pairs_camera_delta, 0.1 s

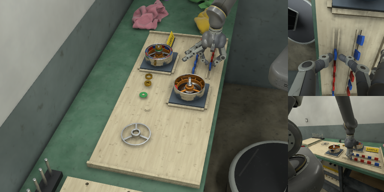R 325 -168 1824, 0 73 68, -96 -18 19, 15, tips 0 -20 176, 30 124 157, 0 18 178, -30 122 159. Camera 1174, -6 -74 -67

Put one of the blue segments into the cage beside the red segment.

position x=+1 y=+4 z=+2 rotation rx=+0.0 ry=-0.1 rz=+0.1 grip=-10 thumb thumb_x=+0 thumb_y=+5 thumb_z=+0 index index_x=+0 index_y=+0 index_z=+0 middle middle_x=+0 middle_y=-6 middle_z=+0 ring ring_x=+0 ring_y=+4 ring_z=-3
